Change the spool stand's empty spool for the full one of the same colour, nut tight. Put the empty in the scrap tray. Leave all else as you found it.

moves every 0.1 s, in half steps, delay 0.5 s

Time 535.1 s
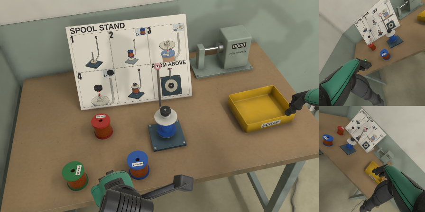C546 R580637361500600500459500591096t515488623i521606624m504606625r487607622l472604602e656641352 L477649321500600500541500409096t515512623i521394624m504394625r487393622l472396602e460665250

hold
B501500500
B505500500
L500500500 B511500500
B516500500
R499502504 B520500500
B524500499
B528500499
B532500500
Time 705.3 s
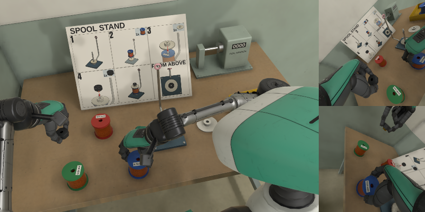C546 R476685374500600499410501544051t514513625i524579625m506580625r491541557l479541552e573654401 L428653375501600501481501402015t514474624i515434625m506455562r490457556l478458551e435641278

R500466497
R501462499
R503460497
R501454499t504532492m499486497e497472497
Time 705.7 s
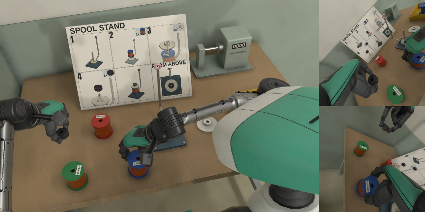C546 R476683374500600499410501544051t514513625i524579625m506580625r490543556l478542551e573653401 L428653375501600501481501402015t514474624i515434625m506455562r490457556l478458551e435641278

R501450501
R503448503
R506448506
R506444511
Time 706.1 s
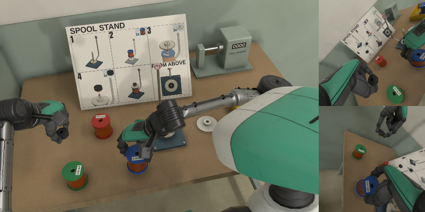C546 R476677374500600499410501544051t514513625i524579625m506580625r490543556l478542551e572650401 L428653375501600501481501402015t514474624i515434625m506455562r490457556l478458551e435641278

R507444513
R509444514
R510446513
R509448514
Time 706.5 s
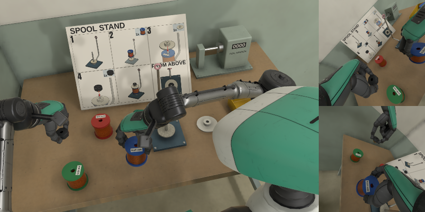C546 R476667374500600499410501544051t516513624i524579625m506580625r490543556l478542551e571645400 L428653375501600501481501402015t514474624i515434625m506455562r490457556l478458551e435641278

R510450515
R516462524
R522472532t501532493e526490511
R528484540e530496515
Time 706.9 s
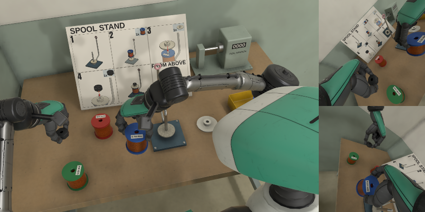C546 R478655377500600499410501544051t516513624i524579625m505580625r490543556l478542551e572640400 L428653375501600501481501402015t514474624i515434625m506455562r490457556l478458551e435641278

R532490545e536504518
R532494542e534508516
R531496540e531506513
R528498540
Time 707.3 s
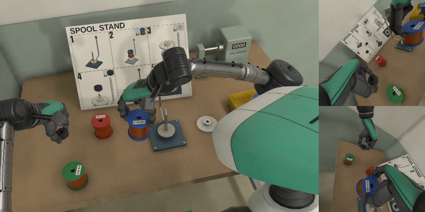C546 R480647381500600499410501544051t516513624i524579625m505580625r490543556l478542551e573636400 L428653375501600501481501402015t514474624i515434625m506455562r490457556l478458551e435641278

R526500539
R525500538
R522500538
R522498535
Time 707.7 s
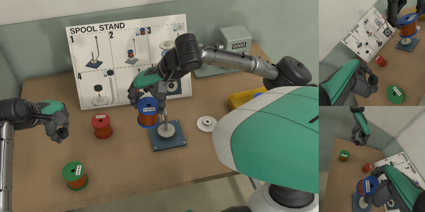C546 R487645391500600499410500544051t515513625i524579625m505580625r490543556l478542551e580637403 L428653376501600501481501402015t514474624i515434625m506455562r490457556l478458551e435641278

R520496531
R517500525
R515506519 Lt500486496i502512497
R510510513
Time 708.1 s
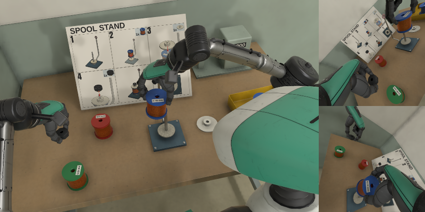C546 R492646399500600499410500544051t514513625i524579625m505580625r490543556l478542551e586639406 L428653375501600501481501402015t514474624i515434625m506455562r490457556l478458551e435641278

R507510507
hold
hold
hold
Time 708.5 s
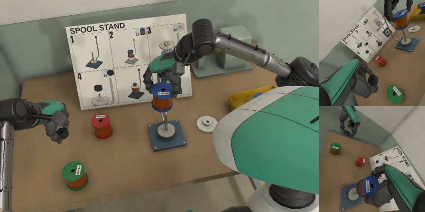C546 R496646406500600499410500544051t514513625i524579625m505580625r490543556l478542551e590640407 L428653375501600501481501402015t514474624i515434625m506455562r490457556l478458551e435641278

R499498499501500499500
R499502499501500496500
R499504499500500494500
R500506497498500493500 Lt502487497
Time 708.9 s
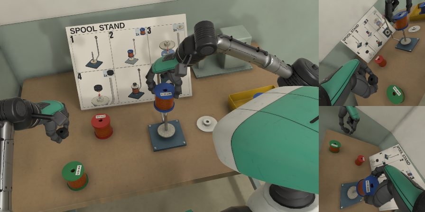C546 R497648408500600499410500544051t514513625i524579625m505580625r490543556l478542551e592642408 L428653375501600501481501402014t513473624i515433625m506455562r490457556l478458551e435641278

R500506497498500493500
R500504497500500494500
R500502497500500494500
R500502497
